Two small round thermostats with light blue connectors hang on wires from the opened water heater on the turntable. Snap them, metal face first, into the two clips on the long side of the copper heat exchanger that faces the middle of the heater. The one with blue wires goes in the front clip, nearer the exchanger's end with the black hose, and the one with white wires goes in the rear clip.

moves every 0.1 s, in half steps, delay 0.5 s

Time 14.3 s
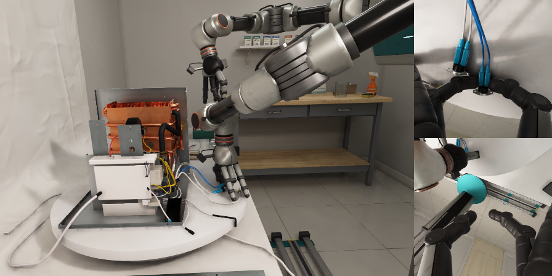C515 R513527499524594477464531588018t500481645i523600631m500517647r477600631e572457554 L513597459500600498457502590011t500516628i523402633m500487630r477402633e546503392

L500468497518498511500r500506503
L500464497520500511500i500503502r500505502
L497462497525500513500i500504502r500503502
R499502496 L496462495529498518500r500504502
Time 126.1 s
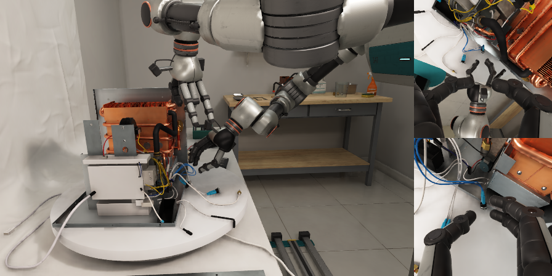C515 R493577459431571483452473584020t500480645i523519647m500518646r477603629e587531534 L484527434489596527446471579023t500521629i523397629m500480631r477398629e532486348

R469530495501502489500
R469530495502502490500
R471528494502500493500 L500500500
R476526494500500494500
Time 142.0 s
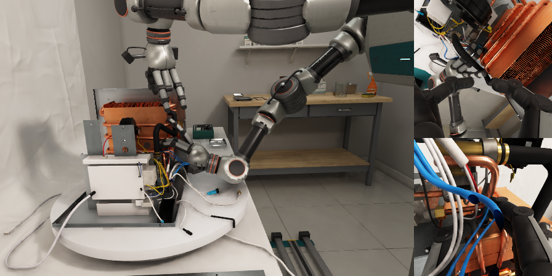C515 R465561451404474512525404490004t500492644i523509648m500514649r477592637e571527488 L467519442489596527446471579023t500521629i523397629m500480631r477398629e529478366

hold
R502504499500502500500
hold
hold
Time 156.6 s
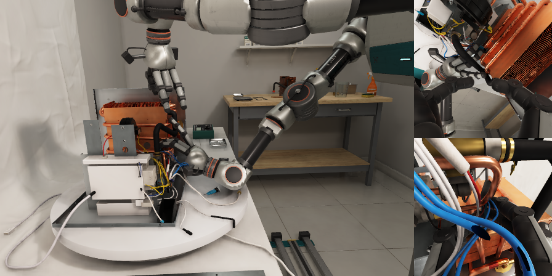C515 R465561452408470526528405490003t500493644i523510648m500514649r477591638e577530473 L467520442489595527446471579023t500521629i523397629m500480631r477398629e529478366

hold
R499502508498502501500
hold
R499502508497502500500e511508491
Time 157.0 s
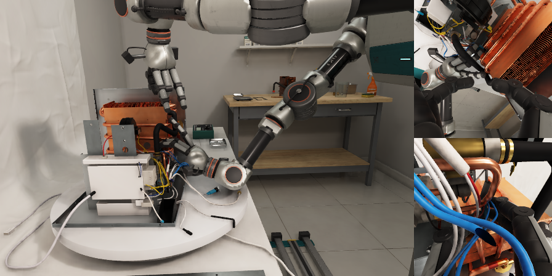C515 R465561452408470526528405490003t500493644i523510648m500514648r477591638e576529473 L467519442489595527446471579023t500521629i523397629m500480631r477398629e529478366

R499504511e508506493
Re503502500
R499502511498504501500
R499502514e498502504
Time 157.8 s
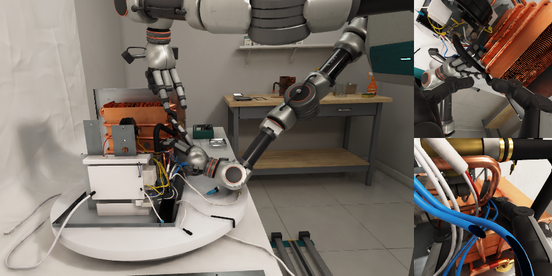C515 R465561452408470526528404491003t500493644i523510648m500514648r477591638e577530472 L467519441489595527446471579023t500521629i523397629m500480631r477398629e529478366

Re500502503
Re500502503
Re500500503
Re500500503
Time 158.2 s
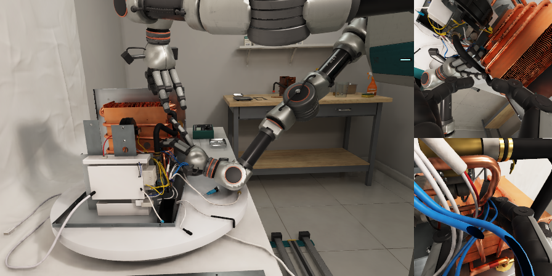C515 R465561452408471527528404491003t500493644i523510648m500514648r477591638e577530472 L467520441489595528446471579023t500521629i523397629m500480631r477398629e529478366

Re500502503
Re500502503
Re500500503
Re500500503
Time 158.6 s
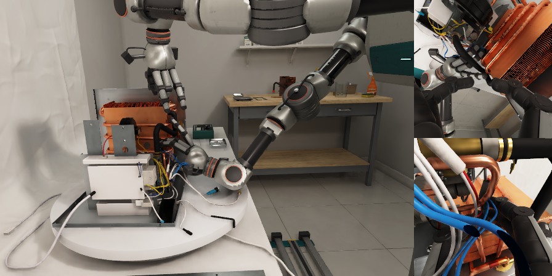C515 R465561452408471527528404491003t500493644i523510648m500514648r477591638e577530472 L467520441489595528446471579023t500521629i523397629m500480631r477398629e529478366

Re500502503
Re500502503
Re500502503
Re500500503
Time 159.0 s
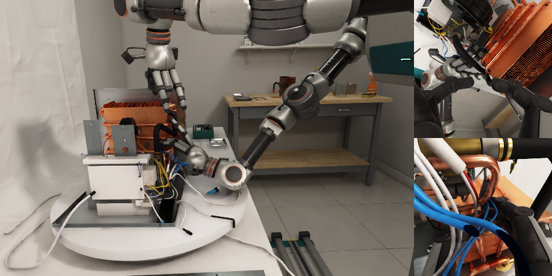C515 R465561452408471527528404491003t500493644i523510648m500514648r477591638e577530473 L467520441489595528446471579023t500521629i523397629m500480631r477398629e529478366

Re500500503
Re500502503
Re500502503
Re500500503
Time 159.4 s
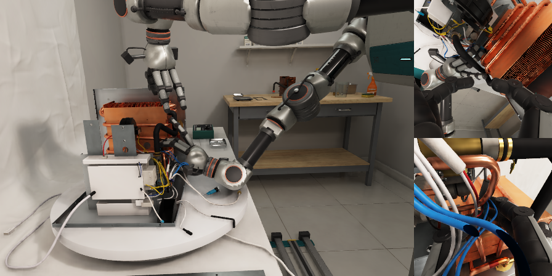C515 R465561452408471527528404491003t500493644i523510648m500514648r477591638e577530472 L467520441489595528446471579023t500521629i523397629m500480631r477398629e529478366

Re500500503
Re500502503
Re500502503
Re500502503
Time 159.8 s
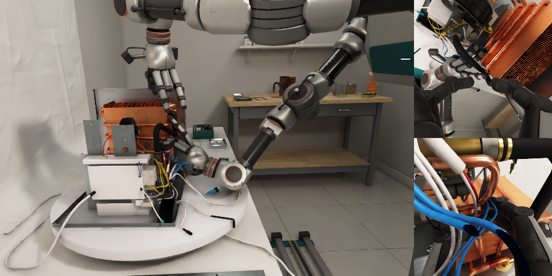C515 R465561452408471527528404491003t500493644i523510648m500514648r477591638e577530472 L467520441489595528446471579023t500521629i523397629m500480631r477398629e529478366

Re500500503
Re500500503
Re500502503
Re500502503
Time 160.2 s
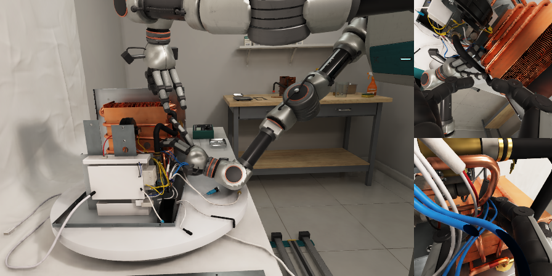C515 R465561452408471527528404491003t500493644i523510648m500514648r477591638e577530472 L467520441489595528446471579023t500521629i523397629m500480631r477398629e529478366

Re498500504
Re498500504
R500504516498504501500e498500504
Re498500504
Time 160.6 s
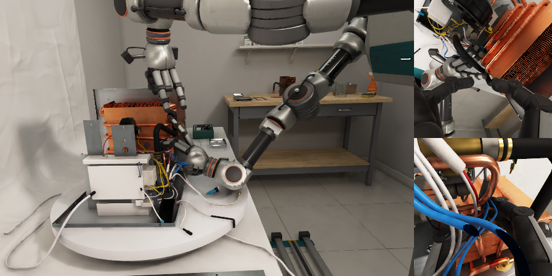C515 R465561452408471527528404491003t500493644i523510648m500514648r477591638e577530472 L467519441489595528446471579023t500521629i523397629m500480631r477398629e529478366

R499504517e500502506
R499502517499502498500e500502506
Re501502504
Re501502504
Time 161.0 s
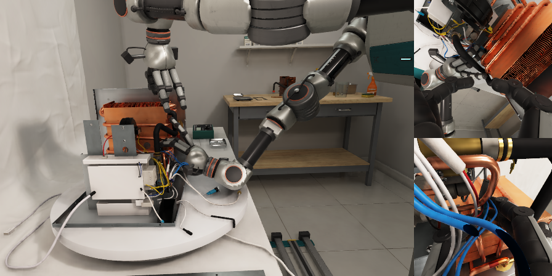C515 R465561452408471527528404491003t500493644i523510648m500514648r477591638e577530473 L467519441489595528446471579023t500521629i523397629m500480631r477398629e529478366

R499504517
hold
hold
Re497500505
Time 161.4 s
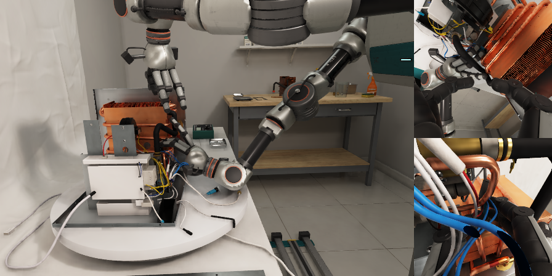C515 R465561452409471528528404492003t500493644i523510648m500514648r477591638e577530473 L467519441489595528446471579023t500521629i523397629m500480631r477398629e529478366

hold
Re491494511
hold
Re489492512
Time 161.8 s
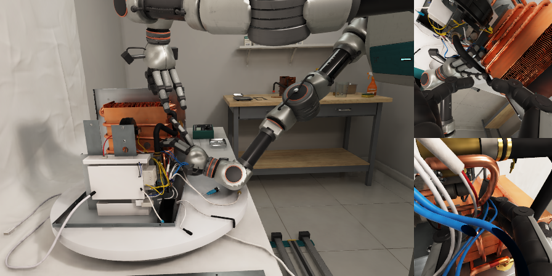C515 R465561452408471528528404492003t500493644i523510648m500514648r477591638e577530473 L467520441489595528446471579023t500521629i523397629m500480631r477398629e529478366

hold
R499502514
R499502511
R499502508
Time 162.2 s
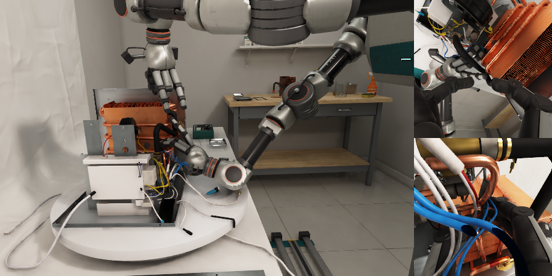C515 R465561452408471528528404492003t500493644i523510648m500514648r477591638e576529473 L467519441489595528446471579023t500521629i523397629m500480631r477398629e529478366

R500502506
R498502504
R500502503
R498502501
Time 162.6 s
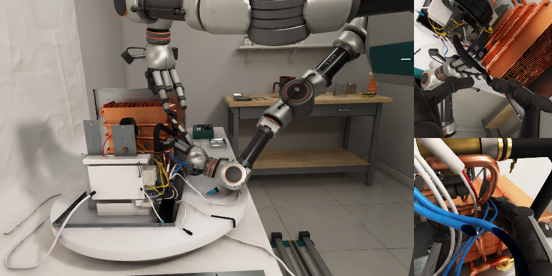C515 R465561452408471528528404492003t500493644i523510648m500514648r477591638e575528474 L467520441489595528446471579023t500521629i523397629m500480631r477398629e529478366

R498502501e502500499
Re492496507
hold
hold
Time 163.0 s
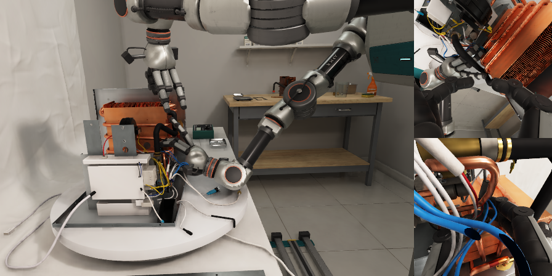C515 R465561452409471528528404492003t500493644i523509648m500514648r477591638e576529472 L467520442489595527447471579023t500521629i523397629m500480631r477398629e529478366

hold
hold
hold
hold
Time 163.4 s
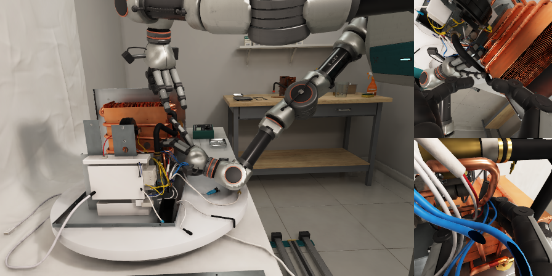C515 R465561452409471528528404491004t500493644i523510648m500514648r477591638e576529472 L467519442489595527447471579023t500521629i523397629m500480631r477398629e529478366

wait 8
Re506502495
R500500500e506504495
Re504502499
R498498501499500498500e500500503
Re498500504
hold
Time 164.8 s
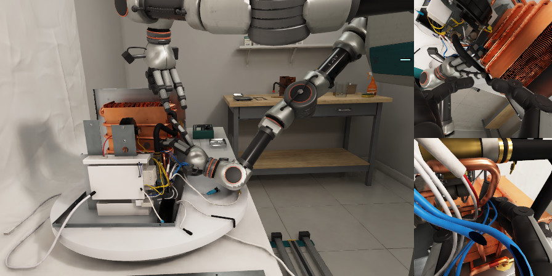C515 R465561452409471528528404491003t500493644i523510648m500514648r477591638e576529472 L467519442489595527446471579023t500521629i523397629m500480631r477398629e529478366

hold
hold
hold
hold
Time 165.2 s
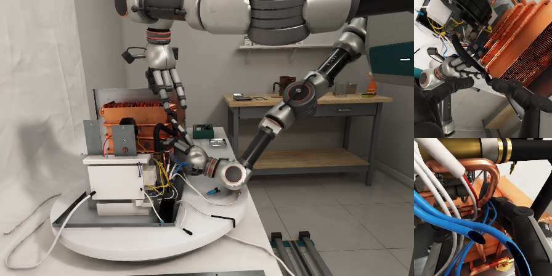C515 R465561452408472528527404491003t500492644i523509648m500514648r477591638e576529473 L467519442489595527446471579023t500521629i523397629m500480631r477398629e529478366

R500500500
hold
R498502501499502498500
hold
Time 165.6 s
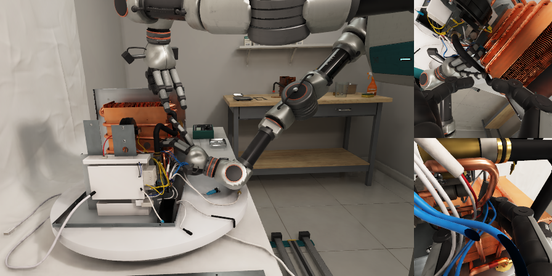C515 R465561452408472528527404492003t500492644i523509648m500513648r477591638e576529473 L467519442489595527446471579023t500521629i523397629m500480631r477398629e529478366

hold
R499502498
R499500498
R499500498500500500500
R499500498
hold
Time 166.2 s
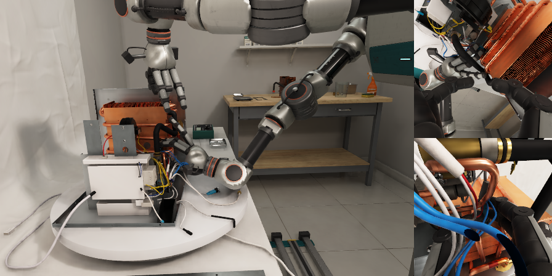C515 R465561452408472528526404491003t500492644i523509648m500513648r477591638e576529474 L467519442489595527446471579023t500521629i523397629m500480631r477398629e529478366

R499498496
hold
R499498496
hold
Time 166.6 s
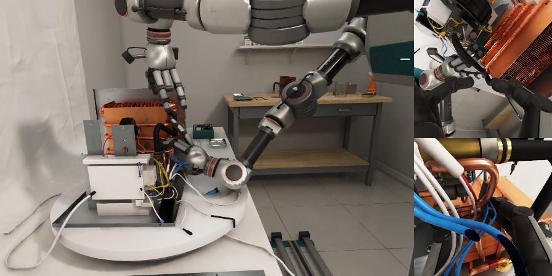C515 R465561452408472528526404491003t500492644i523509648m500513648r477591638e576529474 L467519442489596527446471579023t500521629i523397629m500480631r477398629e529478366

hold
R499496496506496500500
R499496496513494499500e491498526
hold
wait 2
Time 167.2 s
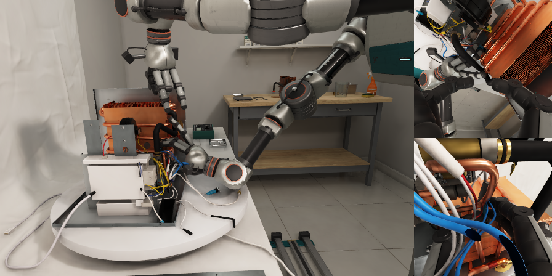C515 R465561452408472528526404491003t500492644i523509648m500513648r477591638e576529474 L467519442489596527446471579023t500521629i523397629m500480631r477398629e529478366

R499498498500498500500
R499498498499498498500t500503499
Rt500501499i500497498m500497498r500503498
Rt500497500i500502499m500500499r500508494
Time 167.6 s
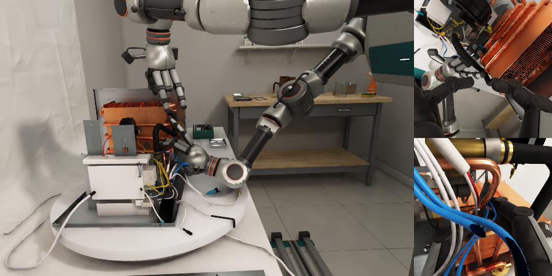C515 R465560451407471524526404486003t500491645i523509648m500512648r477591638e574529478 L467520442489596527446471579023t500521629i523397629m500480631r477398629e529478366

Rt500494500i500505499m500502499r500511492
Rt500494500i500505499m500503499r500509493
Rt500494500
Rt500495501m500501500
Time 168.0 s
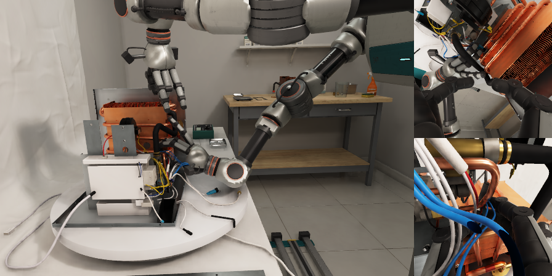C515 R465560451407472523525404487003t500491645i523509648m500512648r477591638e573528480 L467520442489596527446471579023t500521629i523397629m500480631r477398629e529478366

Rt500496501
Rt500497501
hold
hold
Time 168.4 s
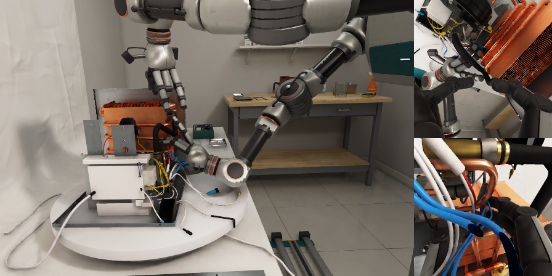C515 R465560451407472523525404487008t500487644i523513647m500513647r477601631e573528480 L467519442489595527446471579023t500521629i523397629m500480631r477398629e529478366

hold
R499498498500496497500
R497496500499492496500
R497494500499490493500t500499500
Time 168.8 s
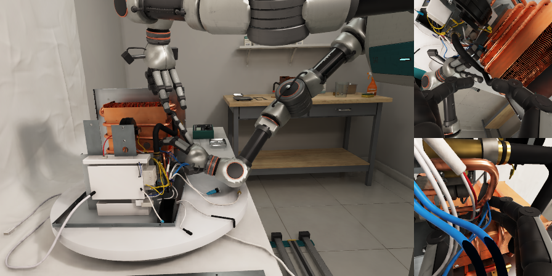C515 R465560451407472523525404487013t500483645i523515646m500514647r477603629e573528480 L467520442489596527446471579023t500521629i523397629m500480631r477398629e529478366

R498496501499488493500t500501500
R498496501499488493500
R499498498499490493500
R497498500499490493500t500501500
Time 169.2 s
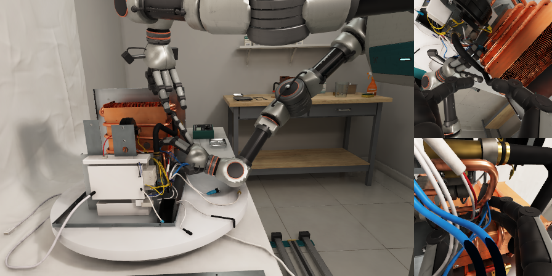C515 R465560451406473522525404487014t500483645i523515646m500514647r477603629e572527482 L467520442489595527446471579023t500521629i523397629m500480631r477398629e529478366

R498500501499490493500t500501500
R498498501499494496500t500501500
Rt500501500
Rm500502500
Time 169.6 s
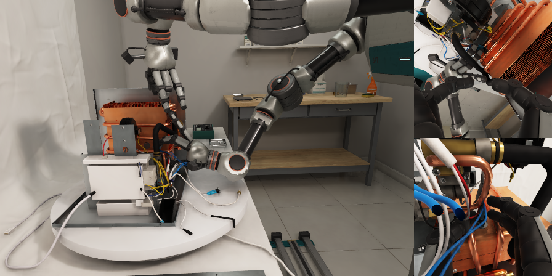C515 R465559451403478514520403489014t500482645i523515646m500514647r477603629e568524492 L467520442489596527446471579023t500521629i523397629m500480631r477398629e529478366

hold
Rt500501500m500501500
Rt500505500i500496500m500497500
Rm500496501
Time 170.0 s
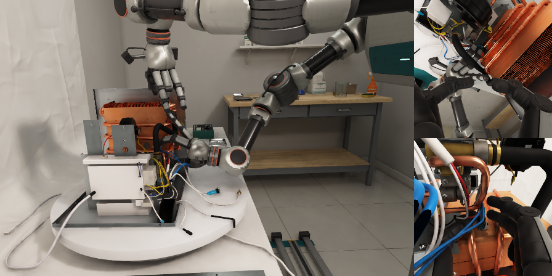C515 R465559450402483508517402491012t500483645i523515646m500513647r477603629e567521497 L467520442489595527446471579023t500521629i523397629m500480631r477398629e529478366

Rt500505500i500496501
Rt500501500i500495500m500496500
Ri500495500m500500499
Ri500494499
Rt500504498i500499499m500497499
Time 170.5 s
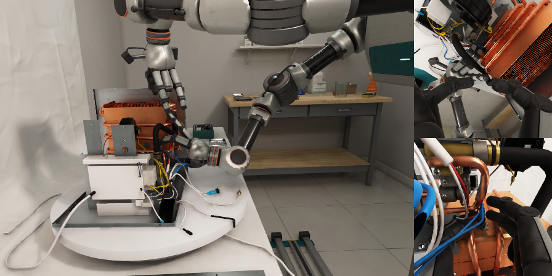C515 R465559450402483508517402491007t500486645i523513646m500511646r477603629e567521497 L467520442489596527446471579023t500521629i523397629m500480631r477398629e529478366

Rt500505498i500498499m500496499r500498502
Rr500496503
Rr500495504
Rr500496503
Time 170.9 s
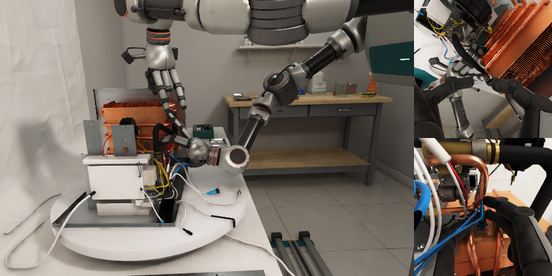C515 R464559451402483508516402491005t500487646i523509647m500509647r477603629e567521498 L467520442489596527446471579023t500521629i523397629m500480631r477398629e529478366

Rr500494504
Rr500494504
hold
Rr500497502
hold
